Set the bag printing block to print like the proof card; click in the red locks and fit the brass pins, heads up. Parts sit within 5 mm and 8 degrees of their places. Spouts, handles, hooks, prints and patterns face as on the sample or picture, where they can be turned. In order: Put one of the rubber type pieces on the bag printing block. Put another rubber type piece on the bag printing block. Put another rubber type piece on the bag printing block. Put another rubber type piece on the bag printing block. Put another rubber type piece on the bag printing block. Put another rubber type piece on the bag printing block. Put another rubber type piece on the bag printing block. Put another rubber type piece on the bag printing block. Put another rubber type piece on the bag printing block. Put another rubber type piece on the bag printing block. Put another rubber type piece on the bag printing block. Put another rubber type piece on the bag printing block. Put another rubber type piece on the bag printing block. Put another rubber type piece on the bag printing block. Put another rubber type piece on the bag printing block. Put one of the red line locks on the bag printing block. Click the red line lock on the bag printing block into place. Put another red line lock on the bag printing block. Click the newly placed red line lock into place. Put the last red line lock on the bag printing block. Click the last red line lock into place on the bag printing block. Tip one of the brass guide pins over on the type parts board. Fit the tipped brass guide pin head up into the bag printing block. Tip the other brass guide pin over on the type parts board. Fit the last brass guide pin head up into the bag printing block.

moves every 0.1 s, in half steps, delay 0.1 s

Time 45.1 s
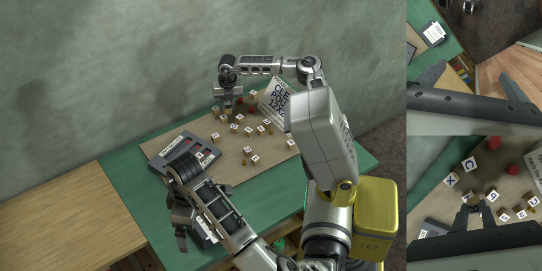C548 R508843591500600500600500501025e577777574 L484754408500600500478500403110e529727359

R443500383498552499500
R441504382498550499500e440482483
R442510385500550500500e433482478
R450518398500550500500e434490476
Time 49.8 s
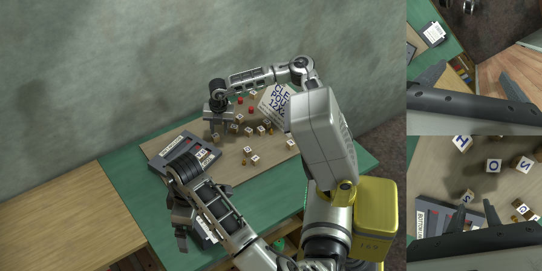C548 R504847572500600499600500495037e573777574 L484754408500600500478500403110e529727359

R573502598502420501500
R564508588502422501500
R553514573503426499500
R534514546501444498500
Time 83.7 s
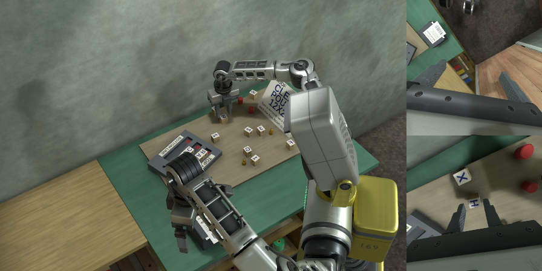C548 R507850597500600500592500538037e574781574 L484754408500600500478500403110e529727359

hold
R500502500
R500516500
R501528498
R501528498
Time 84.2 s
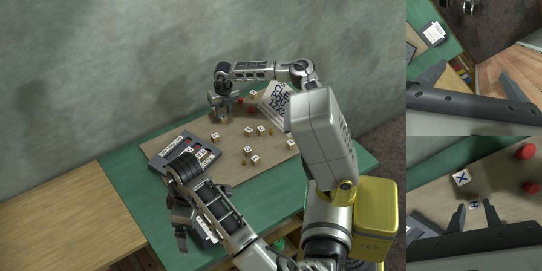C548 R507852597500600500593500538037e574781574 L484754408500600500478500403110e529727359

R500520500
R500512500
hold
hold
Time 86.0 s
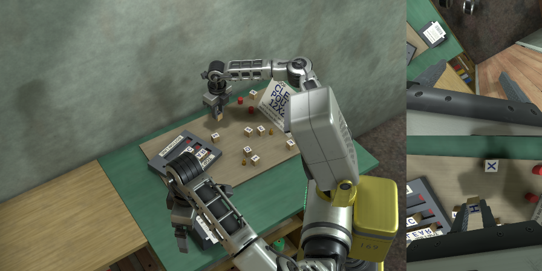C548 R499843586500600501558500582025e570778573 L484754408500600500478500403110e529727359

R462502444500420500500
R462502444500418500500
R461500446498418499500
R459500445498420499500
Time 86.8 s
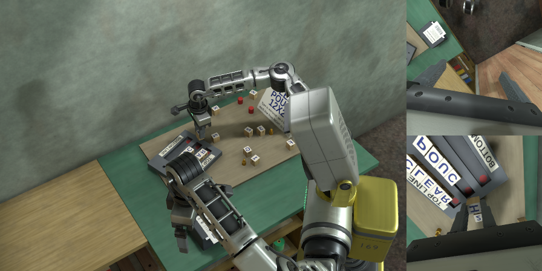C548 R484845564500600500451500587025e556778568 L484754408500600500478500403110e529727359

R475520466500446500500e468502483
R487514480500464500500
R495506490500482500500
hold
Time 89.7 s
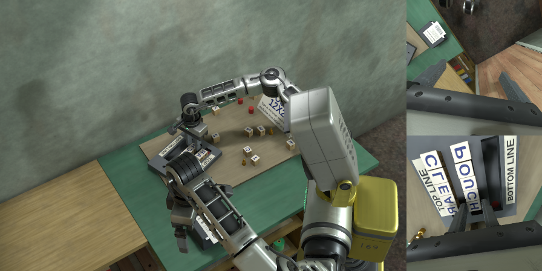C548 R478849557500600500422500563031e549779564 L484754408500600500478500403110e529727359

R523480496500482500500
R546492492500464500500
R576500487500444500500
R598502481500430500500
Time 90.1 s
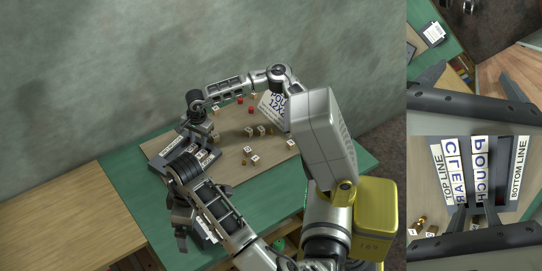C548 R488846555500600500409500542037e558778569 L484754408500600500478500403110e529727359

R611500475500422500500
R615500470499420497500
R616502468499418497500e600506520
R616504468501418498500
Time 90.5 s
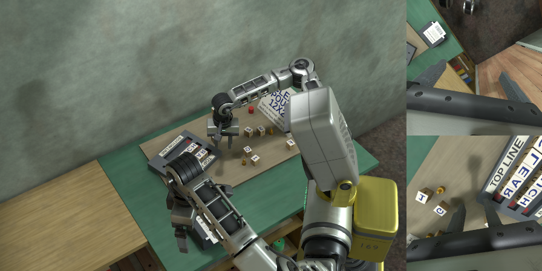C548 R509846550500600500400500492037e573780574 L484754408500600500478500403110e529727359

R609512468500422500500
R599518472499428497500
R572518481499444497500
R545514490501464498500
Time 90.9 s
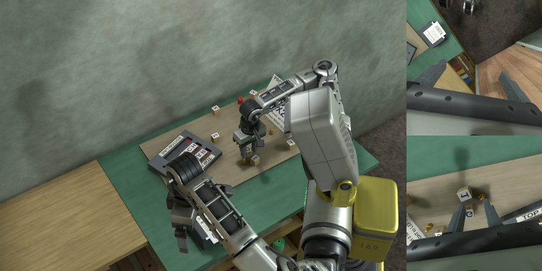C548 R531849544500600500419500441037e593784575 L484754408500600500478500403110e529727359

R521508495501484498500
hold
R500500500498500499500
hold
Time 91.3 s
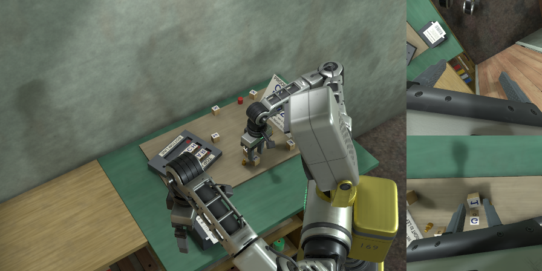C548 R534850543500600500427500432037e598785575 L484754408500600500478500403110e529727359

R500500500500500500500
R500502500
R500516500
R501528498
R501528498
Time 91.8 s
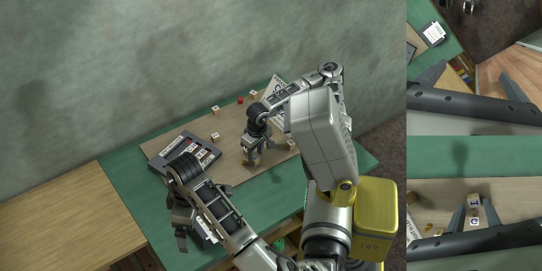C548 R535852543500600500427500432037e598785575 L484754408500600500478500403110e529727359

R500520500
R500512500
R500504500
hold
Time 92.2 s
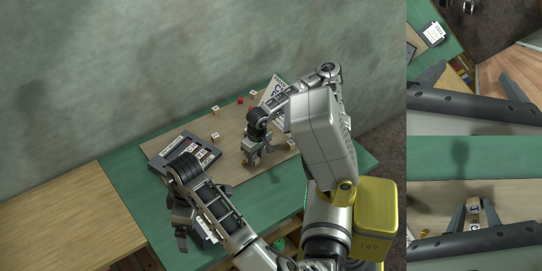C548 R535856543500600500427500432037e597786575 L484754408500600500478500403110e529727359

R498498499500500500463
hold
R500500500
hold
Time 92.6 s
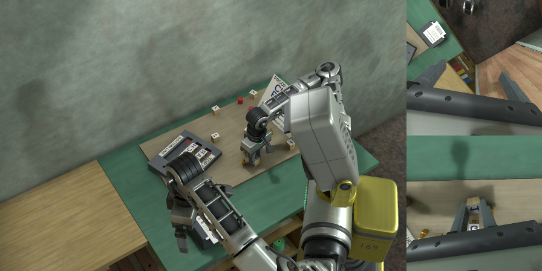C548 R534856543500600500427500432025e597786575 L484754408500600500478500403110e529727359

hold
hold
R500486500
R500470500
R497446501500504500500
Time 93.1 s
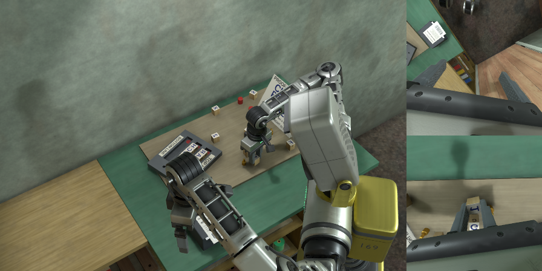C548 R534854543500600500427500432025e597786575 L484754408500600500478500403110e529727359

R491432501500510500500
R467442502500526500500
R438464505500542500500
R405484507500554500500e407470502
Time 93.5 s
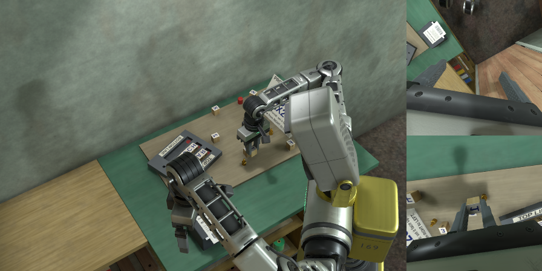C548 R530842543500600500418500443025e596784575 L485754408500600500478500403110e529727359

R382496509500562500500e389462493
R373500510500564500500e382470483
R369500511502564501500e384482473
R370502509501564503500e387484464
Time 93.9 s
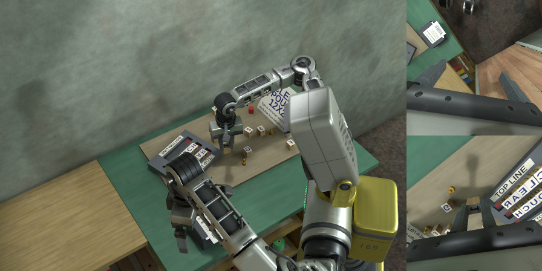C548 R505841545501600500401501484025e574778574 L484754408500600500478500403110e529728359

R369502511501564503500
R368500508501564503500
R370502507501564503500
R382502505501558503500
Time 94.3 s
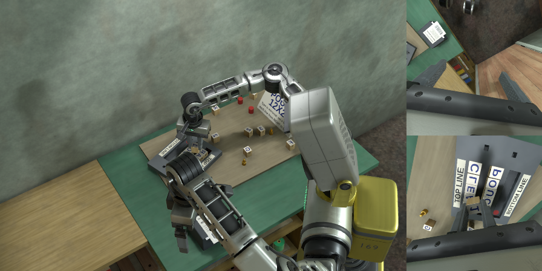C548 R474841547501600500407501537025e544776560 L484754408500600500478500403110e529727359

R395504506502552501500
R419508503502540501500
R447516503502524501500
R473526504501512503500
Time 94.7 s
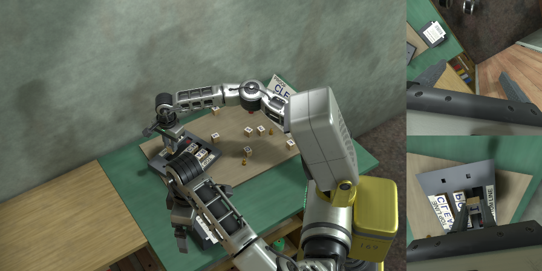C548 R456842547501600500422501562025e528780545 L484754408500600500478500403110e529727359

R490534503
R499530502
R499520502
R499510502
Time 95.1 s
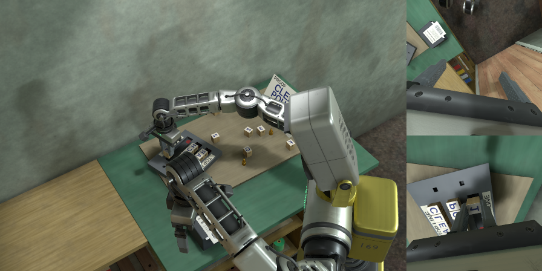C548 R455848547500600500423500564025e527783544 L484754408500600500478500403110e529727359

hold
hold
hold
R501502498
R501506498
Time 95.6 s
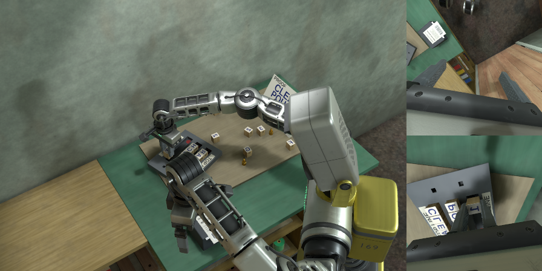C548 R455849547500600500423500564025e527784543 L484754408500600500478500403110e529727359

R501508498
R500510500
R498512499
R499512497
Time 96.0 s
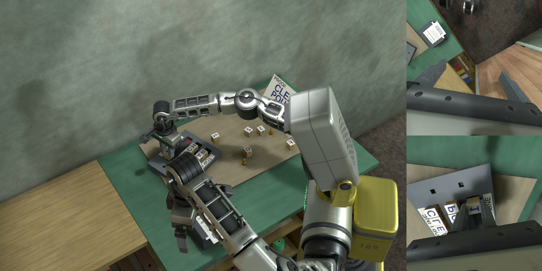C548 R455851547500600500423500564025e526785543 L484754408500600500478500403110e529727359

R499510497
R500510500
R498508499
hold
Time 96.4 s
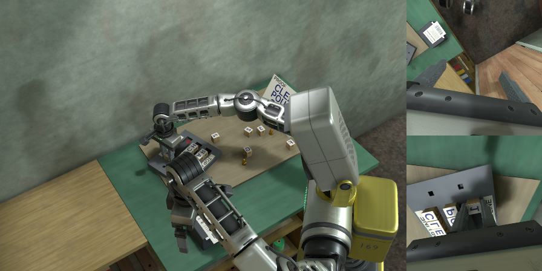C548 R455853547500600500423500564025e526786542 L484754408500600500478500403110e529727359

R500502500
hold
hold
R500500500
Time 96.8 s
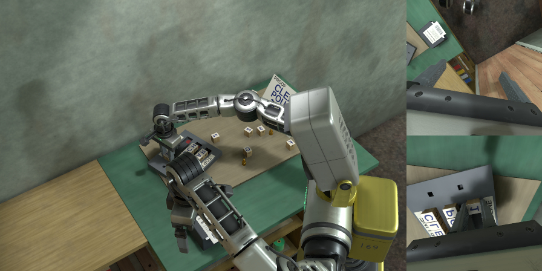C548 R455853547500600500423500564025e526786542 L484754408500600500478500403110e529727359

R500500500501500498510
R500500500501500498506
hold
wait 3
R500484500
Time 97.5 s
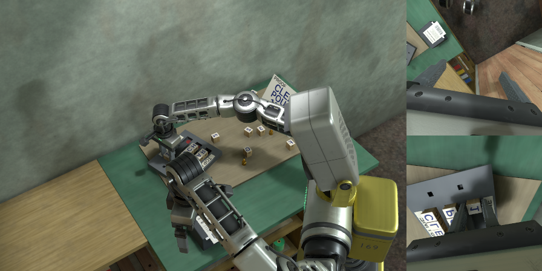C548 R455853547501600501423500564031e526787542 L484754408500600500478500403110e529727359

R500470500500498500500
R504464501500496500500
R514470508500490500506
R538482524500470500500
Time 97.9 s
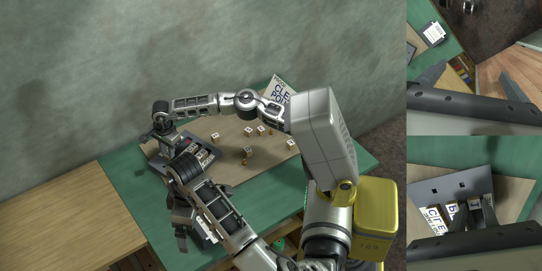C548 R455847547501600501421500562031e527783544 L484754408500600500478500403110e529727359

R566494539500450500500
R593500554498434499500e590478587
R611500561498426499500e609482588
R619500564498422499500
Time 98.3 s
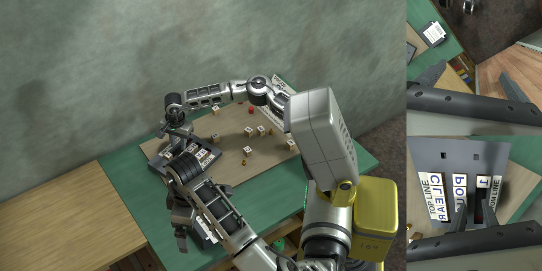C548 R471846556500600501404500527037e545779562 L484754408500600500478500403110e529728359

R616502565498420499500
R599512559499424497500
R580518547501432498500
R549520528500450500500
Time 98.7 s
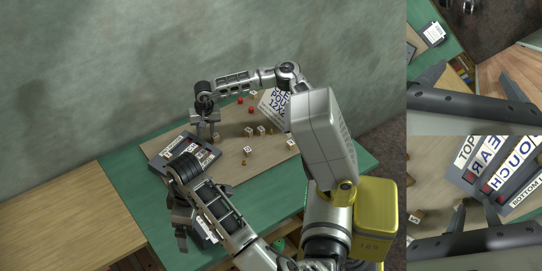C548 R494848569500600500404500472037e567780572 L484754408500600500478500403110e529727359

R523516513500472500500
R507508505501488498500
hold
hold
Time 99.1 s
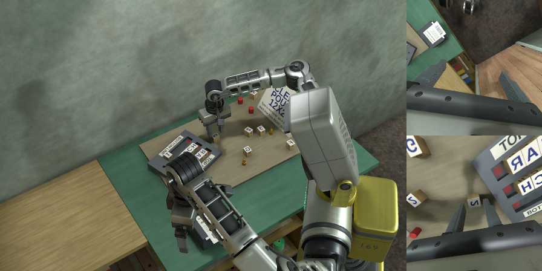C548 R499850572500600500411500454037e570781573 L484754408500600500478500403110e529727359

R500516500500500500500
R500530500
R500530500
R500520500
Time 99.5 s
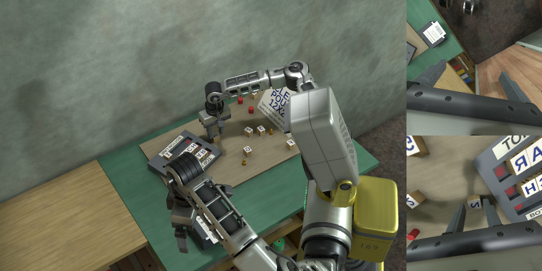C548 R499854572500600500411500453037e569783573 L484754408500600500478500403110e529727359

R500510500
hold
hold
R500500500500500500463
